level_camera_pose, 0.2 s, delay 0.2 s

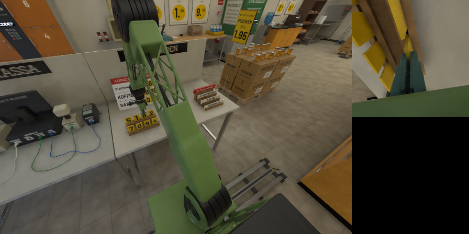R -269 673 720, 0 100 0, -45 0 89, 4. Base. Camera 760, 0 70 72, 100 0 0
R433668430500600500455500589004 B500500500

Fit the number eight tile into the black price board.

R433658430500600500459500591000
